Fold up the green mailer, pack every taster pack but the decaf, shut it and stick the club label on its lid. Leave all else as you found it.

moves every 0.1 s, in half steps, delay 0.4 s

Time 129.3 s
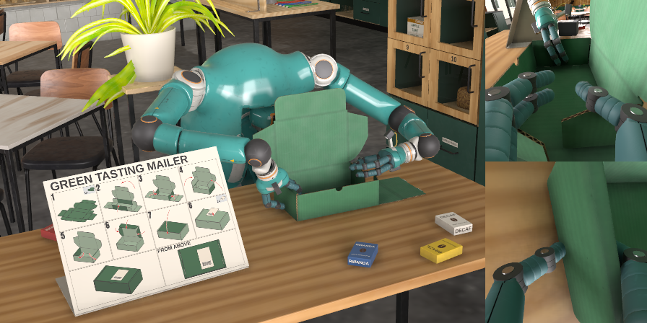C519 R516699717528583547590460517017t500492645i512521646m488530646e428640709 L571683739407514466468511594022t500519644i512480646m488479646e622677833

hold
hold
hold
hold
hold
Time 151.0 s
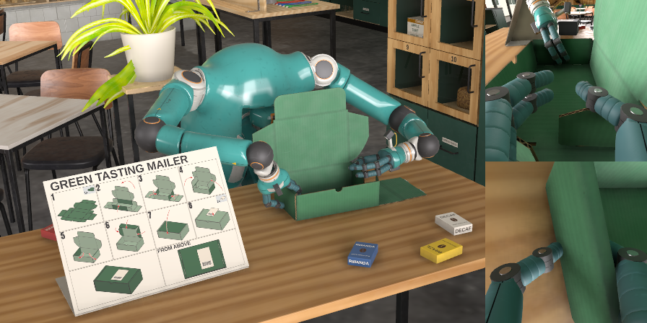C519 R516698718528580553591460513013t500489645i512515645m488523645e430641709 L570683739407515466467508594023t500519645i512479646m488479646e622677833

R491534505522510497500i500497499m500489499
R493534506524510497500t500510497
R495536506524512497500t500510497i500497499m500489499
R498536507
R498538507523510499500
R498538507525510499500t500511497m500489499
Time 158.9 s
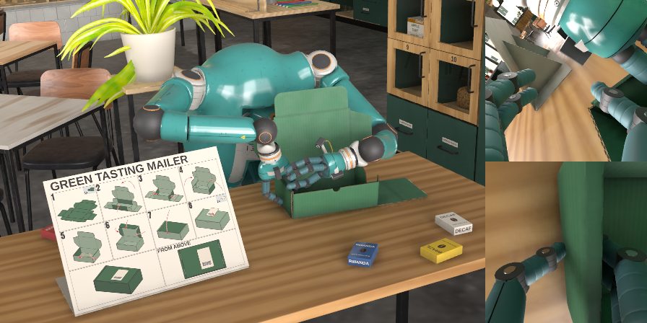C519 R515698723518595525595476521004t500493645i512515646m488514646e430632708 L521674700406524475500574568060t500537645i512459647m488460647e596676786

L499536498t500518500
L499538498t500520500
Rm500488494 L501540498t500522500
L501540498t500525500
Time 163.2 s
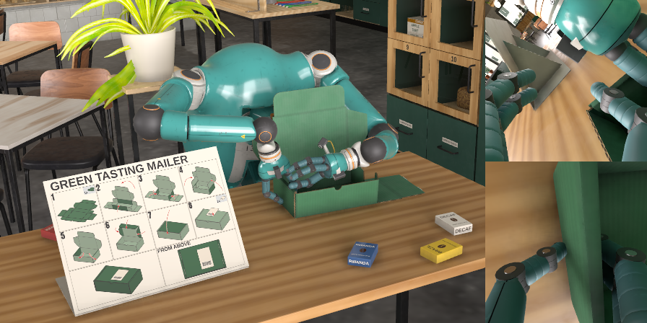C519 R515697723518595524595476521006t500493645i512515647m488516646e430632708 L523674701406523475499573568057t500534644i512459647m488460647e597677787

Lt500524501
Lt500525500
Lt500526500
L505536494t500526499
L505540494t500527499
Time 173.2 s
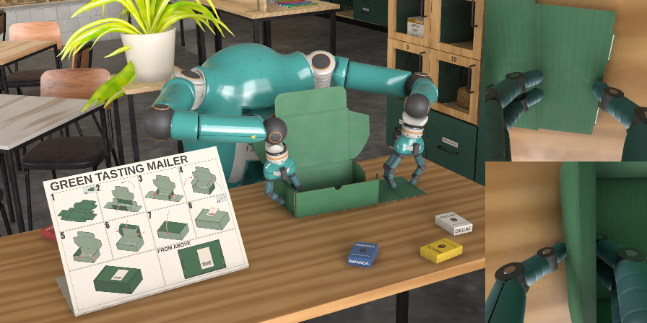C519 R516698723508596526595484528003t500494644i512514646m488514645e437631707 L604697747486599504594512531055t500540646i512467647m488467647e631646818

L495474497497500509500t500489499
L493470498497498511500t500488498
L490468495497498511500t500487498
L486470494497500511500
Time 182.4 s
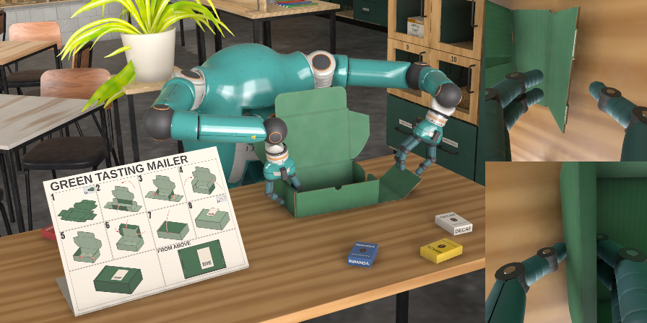C519 R516698723508596526595484528003t500494644i512515646m488514645e437631707 L610690749451587492582549530050t500534646i512467647m488467647e634641828

L464440477498498521500
L464426484496498520500
L462434486496498516500
L460452485497498511500
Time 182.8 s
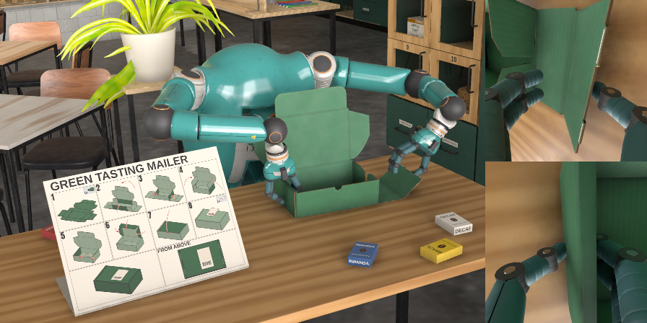C519 R516698723508596526595484527003t500494644i512515646m488514645e437631707 L603688745435575488569566529050t500535646i512467647m488467647e633646827

L460460485498500509500t500498500e499490490
L456460486498500507500
L439462479
L421468474t500497499
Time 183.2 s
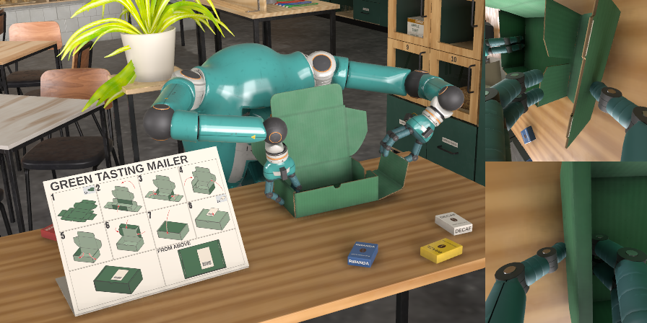C519 R515698723508596526595484528003t500494644i512514645m488514645e437631707 L594674742427566485561574529051t500536646i512467647m488467647e633645825

L412480470502502493500
L414498472506502486500
L421518474507502481500e482494441
L430536477508502477500e480494441
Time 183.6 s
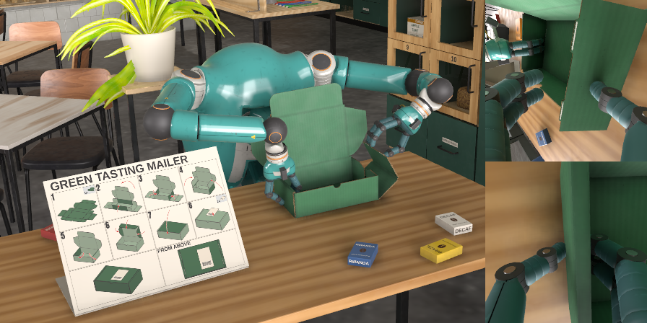C519 R516698723508596526595484528003t500494644i512514646m488514645e437631707 L581666738425564485559576528050t500535646i512467647m488467647e632644820

L449546482506502477500e481498451
L467546489505502482500
L486528494503502491500t500501501
Lt500502501
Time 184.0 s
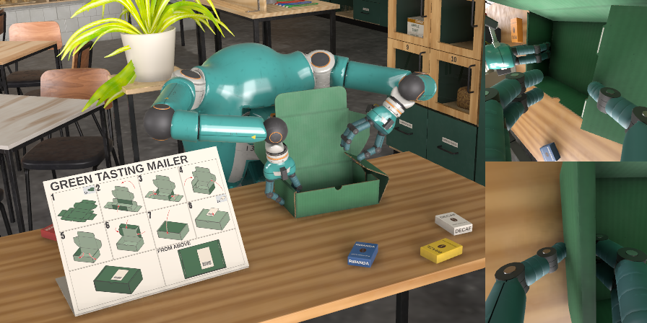C519 R516698723508596526595484528003t500494644i512514646m488514645e437631707 L564669733434575489569565530048t500532645i512467647m488467647e628643808

Lt500503501
L502502499t500503501
Lt500503501
Lt500503501
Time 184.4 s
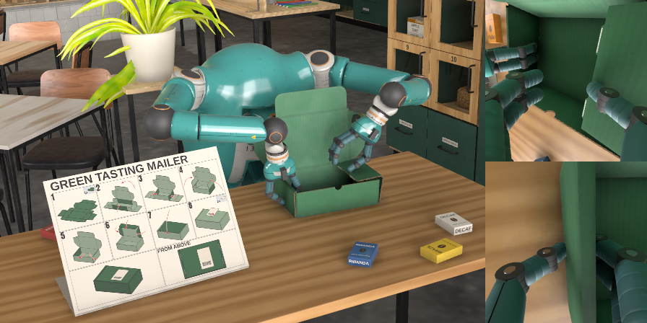C519 R516698723508596526595484528003t500494644i512515646m488514645e437631707 L560675732441580492575558531047t500532645i512467647m488467647e626643803

Lt500503501
Lt500503500
hold
L504498501
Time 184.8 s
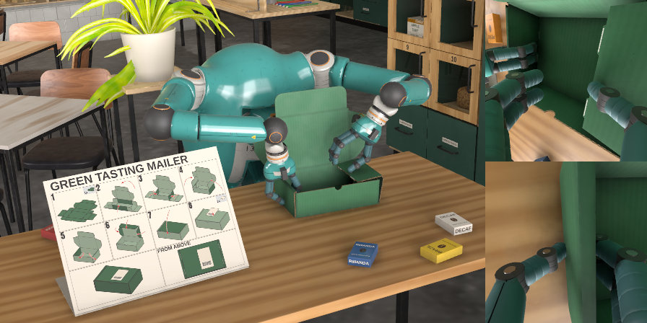C519 R516698723508596526595484528003t500494644i512515646m488514645e437631707 L560675732441580492575558531049t500533646i512467647m488467647e626643803

L523476506497498509500
L548452513493498519500
L575454521492496523500
L594470528494496523500
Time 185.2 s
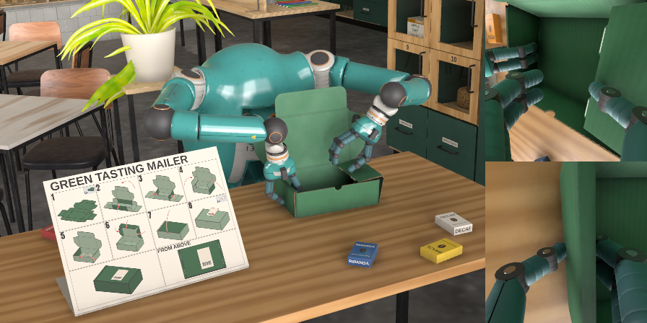C519 R516698723508596526595484528003t500494644i512515646m488514645e437631707 L560675732441580492575558531050t500534646i512467647m488467647e626643803

L603488531496498520500
L605496531494500516500e515494558
L607502530496498514500
L605504531497498511500t500499500
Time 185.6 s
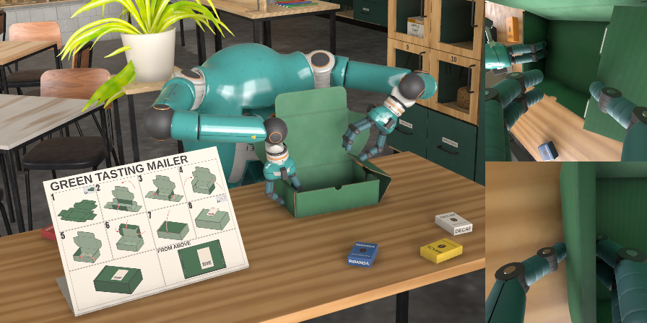C519 R516698723508596526595484527003t500494644i512515646m488514645e437631707 L574666736430570487565570530051t500535646i512467647m488467647e631642815

L598520529498500509500
L589540525497500505500t500498500
L555568517e499518511
L517588507501500498500
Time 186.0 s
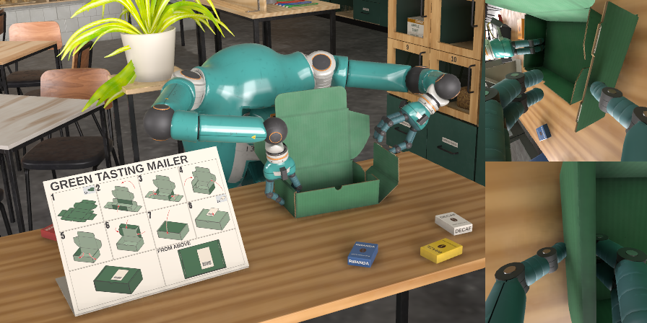C519 R516698723508596526595484527003t500494644i512515646m488514645e437632707 L597665743423562484557578528051t500536646i512467647m488467647e634642826

L476576497499500496500
L445548491494500495500
L431524485
L425516479
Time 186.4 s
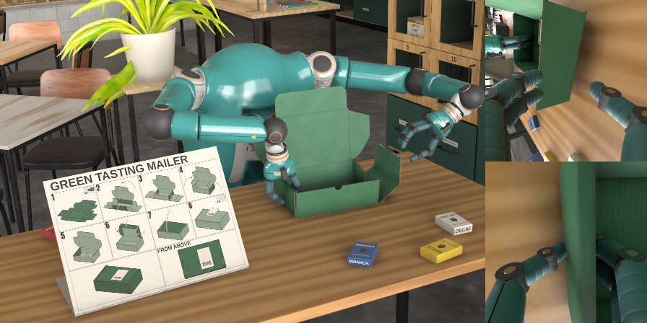C519 R516698723508596526595484527003t500494644i512515646m488514645e437631707 L609678747422560483555579527050t500534646i512467647m488467647e633646829

L430506477
L440496481e497502484
L447488483e499496484
L451486483502500499500m500501500
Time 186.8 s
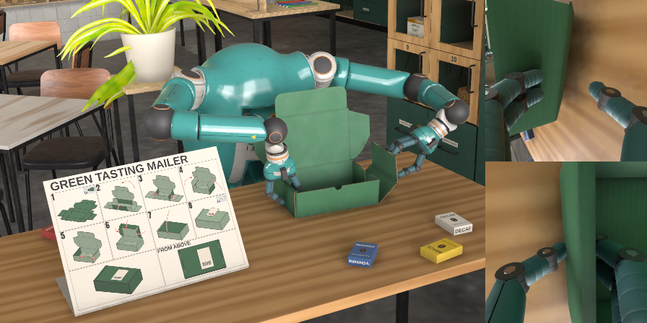C519 R516698723508596526595484527003t500494644i512515646m488514645e437631707 L596685744423561481557579525050t500534646i512467647m488467647e632650830

L451490483502500493500
L454496485504502486500
L466502490511504480500
L481506493515504475500
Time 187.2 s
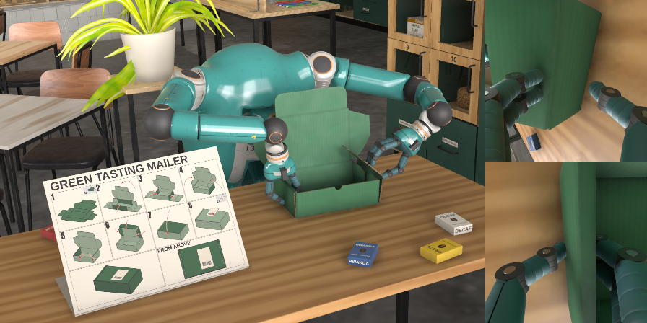C519 R516698723508596526595484527003t500494644i512515646m488514645e437632707 L584683741423561482557578525050t500534646i512467647m488467647e632651826

L490508495519504471500
L493508496520504471500
L493508496519506471500
L493508496519506471500
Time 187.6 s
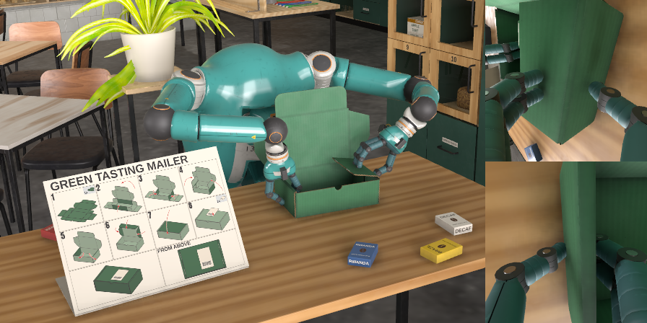C519 R516698723508596526595484528003t500494644i512515646m488514645e437632707 L576683738432572487567568529050t500534646i512467647m488467647e631648819

L493510498521506473500
L496512501521506473500e481480449
L496512501521508473500m500502500e479480450
L496510501520508475500
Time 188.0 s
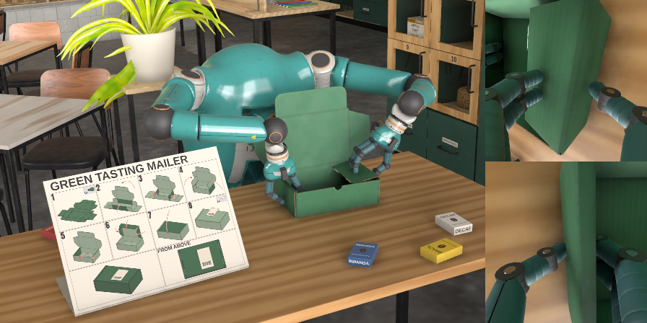C519 R516698723508596526595484528003t500494644i512515646m488514645e437632707 L575685738449586501581548534050t500534646i512467647m488466647e628644809

L498508501512504484500
hold
Lm500502500
Lm500502500
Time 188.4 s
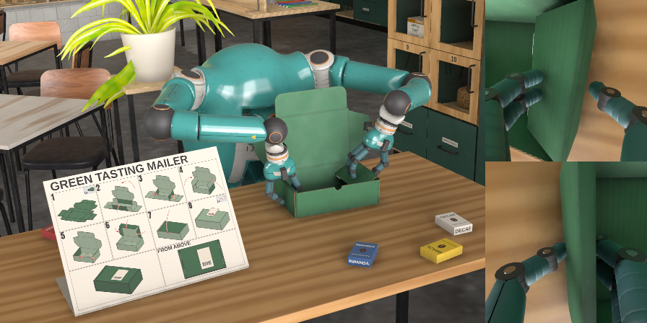C519 R516698723508596526595484527003t500494644i512515646m488514645e437632707 L574687739466593516590526536050t500534646i512467647m488466647e624641798

L499504498502500499500t500496500i500503500m500501500
L500514500508502498500t500495500i500505500
L502524499515504493500t500494500i500505500m500499500
L504530499517506493500t500494500i500505500
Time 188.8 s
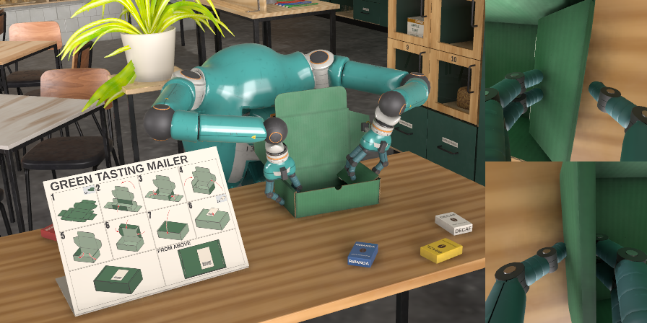C519 R516698723508596526595484528003t500494644i512515646m488514645e437632707 L574687739469593518591523536050t500534646i512467647m488467647e623640797

L504530499519506492500t500494500i500505500
L502530499518506490500t500494500i500501500
L502528499516504491500t500494500i500499500e479498471
L504520499511502495500t500494500i500499500e488488483
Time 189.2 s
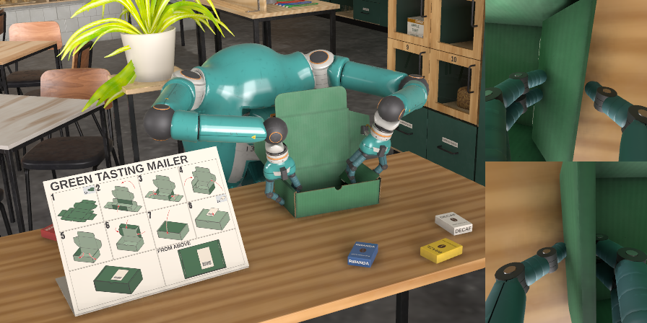C519 R516698723508596526595484527003t500494644i512515646m488514645e437632707 L574691739473593526592517535042t500528646i512472647m488465646e620642793

L506510500t500494500e498486494
L506504500t500494500
L508502500t500494500
L506502500t500494500i500501500
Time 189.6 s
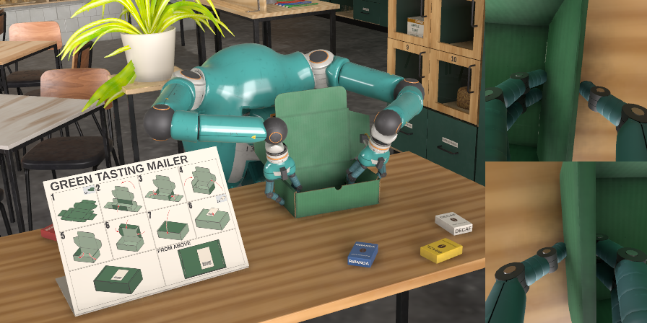C519 R516698723508596526595484528003t500494644i512515646m488514645e437632707 L575696740479590538594508534035t500521646i512471647m488465646e616642787

L506502500t500494500i500501500
L506502500t500496498i500504499m500503499
L506502500t500487494i500514497m500513498
L506502500t500479487i500523493m500522495
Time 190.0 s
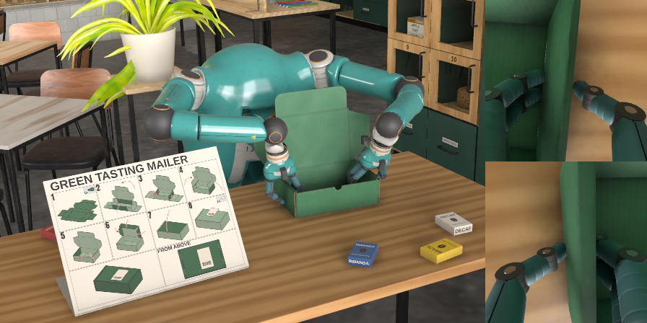C519 R516698723508596526595484528003t500494644i512515646m488514645e437632707 L576697740479590538594508534030t500514646i512469647m488465647e617641787

Lt500476486i500526492m500524494
L504500501t500478487i500524492m500522494
L502500499499500502500m500518495
L502502499498498507500t500480489i500521493
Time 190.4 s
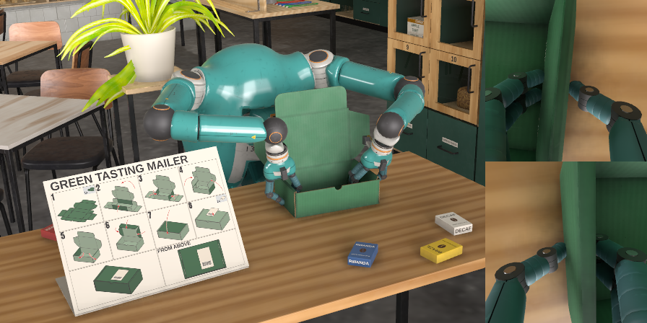C519 R516698723508596526595484527003t500494644i512515646m488514645e437632707 L577697740479590538594508534020t500508644i512473646m488469646e617641788

L502502499498496509500
L502502499497494509500
L499500498497494511500
L499500498
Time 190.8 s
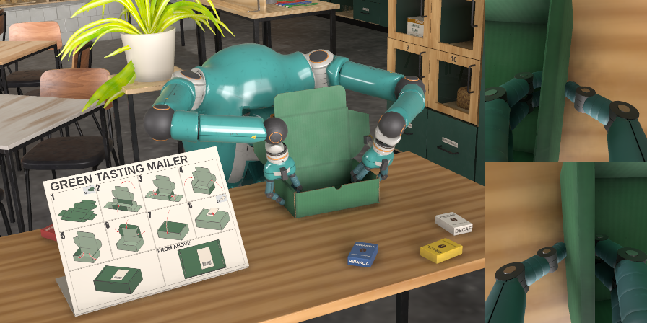C519 R516698723508596526595484527003t500494644i512515646m488514645e437632707 L578697740477590537593510534011t500505642i512477646m488475645e618641789

Lt500483490i500521491
hold
hold
L497500497502504493500t500481489i500523490m500518494
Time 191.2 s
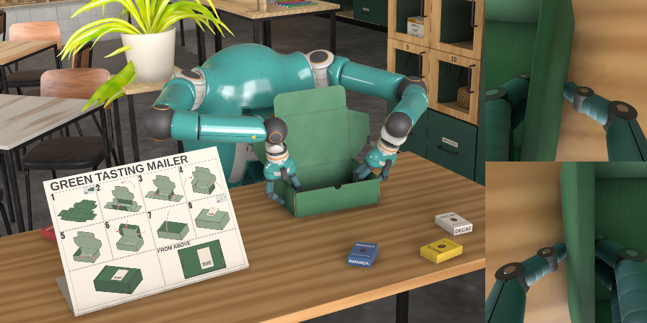C519 R516698723508596526595484527003t500494644i512515646m488514645e437632707 L578697741470589534591516537009t500503642i512478646m488476645e620642792

L495500497502508487500t500479487i500525489m500520493
L497500497501504496500t500477486i500526488m500521492
L499500498498496509500
L500500500496492516500
L499500498496492516500
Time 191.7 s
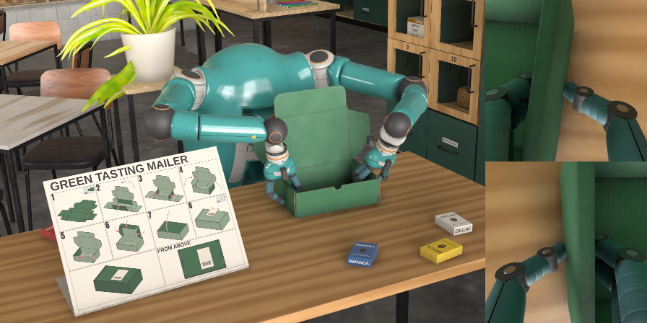C519 R516698723508596526595484527003t500494644i512515646m488514645e437632707 L578697741475590536593512535009t500504642i512478646m488477645e619642790

L499498496497496511500
L497498497
hold
Lt500479487i500526488
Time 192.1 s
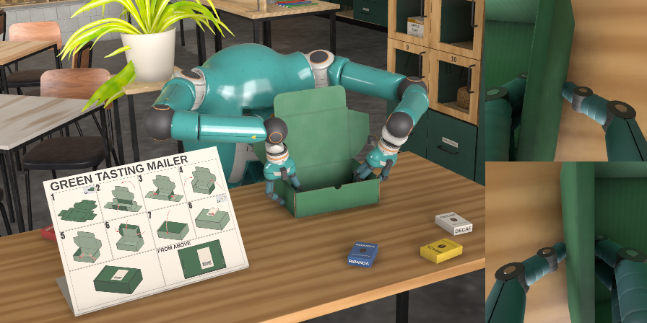C519 R516698723508596526595484527003t500494644i512515646m488514645e437632707 L578697741467589533590519539006t500502642i512479646m488478645e620643793

Lt500481489i500524489m500518494
L499498498497496509500t500484492i500521491m500515495
L501498498496492516500t500486493i500519492m500513496
L504498499494490521500t500487494i500518493m500511496
L504498499492488523500t500487494i500516494m500510497
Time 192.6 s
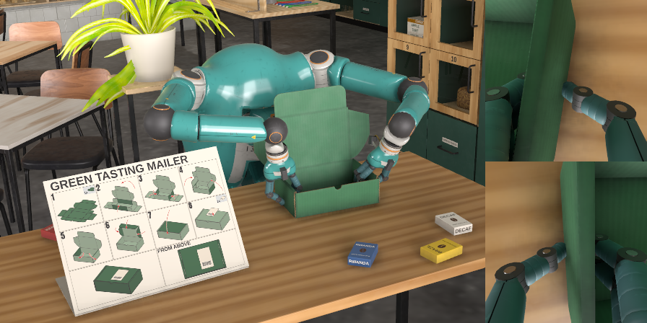C519 R516698723508596526595484527003t500494644i512515646m488514645e437632707 L578697741467588533590520538006t500502642i512479646m488478645e621643793

L504500501494488523500i500515494m500508497
Rm500482492 L506502500496490522500t500485493i500513494m500507498
L506508500496492516500i500512495m500506498
L506512500t500484492
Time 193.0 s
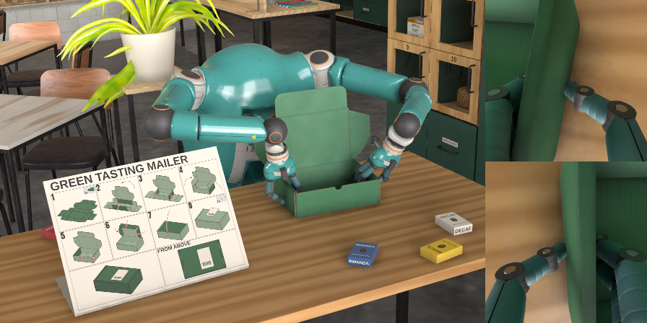C519 R516698723509596526595484527003t500494644i512515646m488514645e437632707 L578697741456586528586530541009t500506644i512481646m488479645e623645797

L506516500
L504520501
L504520501t500485493i500512495
L504522501t500482490i500510496m500509499
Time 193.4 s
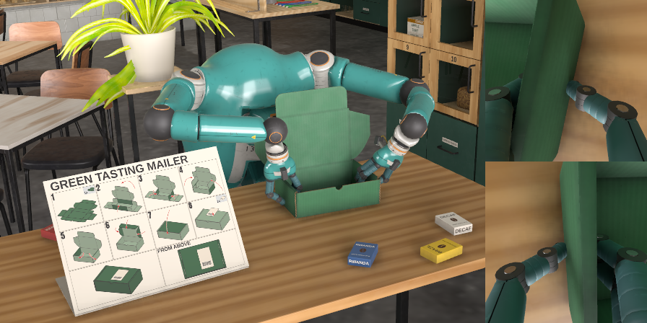C519 R516698723509596526595484527003t500494644i512515646m488514645e437632707 L578697741451584524583537542011t500508645i512481646m488477644e624646800

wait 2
L506524500503492510500t500486493i500508497m500506500
L506526500t500489495i500506498m500504501
L506530500503492511500t500490496i500505499m500503501
L506534500t500491497i500504499e501514510
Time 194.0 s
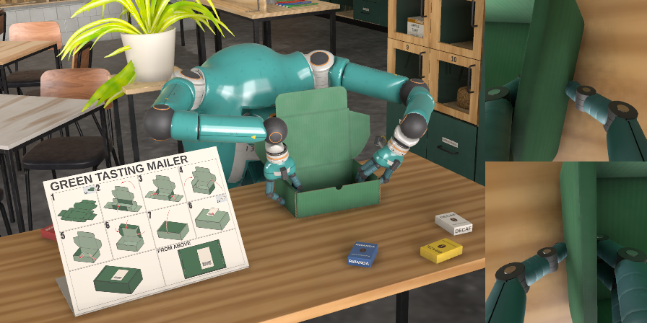C519 R516698723509596526595484527003t500494644i512515646m488514645e437632707 L578697741451584523583537541011t500507644i512480646m488476644e624646800

L506536500504492507500t500492497i500503499m500506500
L504538501506492505500t500493497m500507500
L504538501506492507500m500507500
L504536501507492508500t500494498i500504499
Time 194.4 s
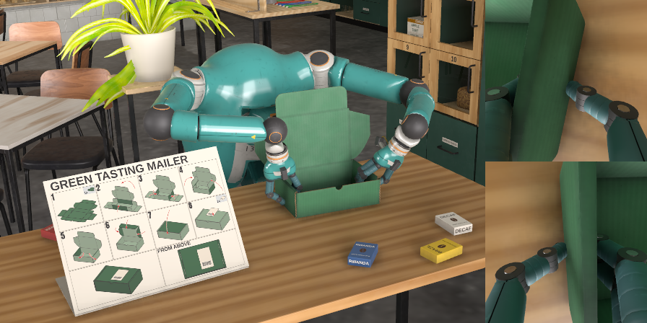C519 R516698723509596526595484527003t500494644i512515646m488515645e437632707 L578698741449583522582540541016t500508644i512479646m488470645e624646801

hold
L505536503508494506500m500508500
Rt500518491 Li500504499
hold
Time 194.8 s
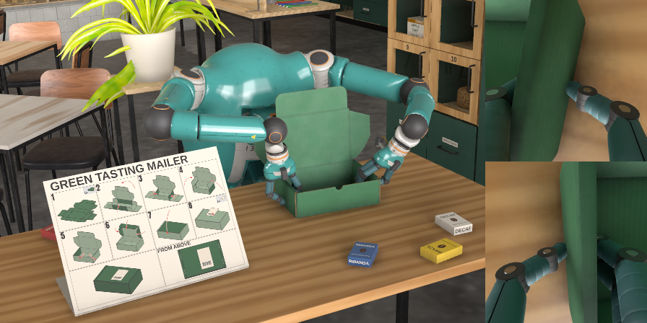C519 R516698723509596526595484527003t500494644i512515646m488514645e437632707 L578698740449583521582540541018t500508644i512478646m488468645e624646801

hold
L505526503510494505500t500487495i500509497m500514499
L505518503509494503500t500479489i500516494m500521496
L502510501506496500500t500474484i500521492m500525494
L501504502503498497500
L499500502501502489500t500474484m500514497
L496496501499504482500t500474484i500514494m500508500
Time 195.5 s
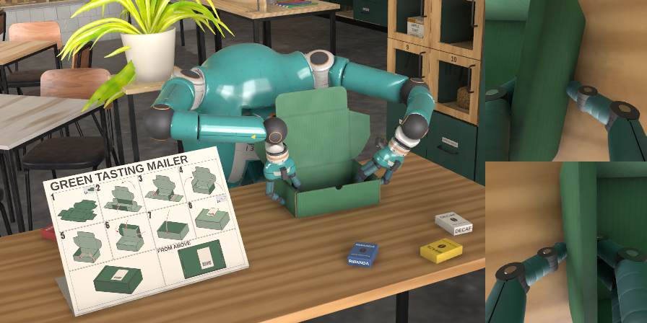C519 R516698723509596526595484527003t500494644i512515646m488515645e437632707 L578698740449583521582539541017t500508645i512478646m488469645e624646801

L492494500497506478500
L490496501495508476500t500475485i500516494m500508499
L490500501494508475500i500518493
L490502501495508476500
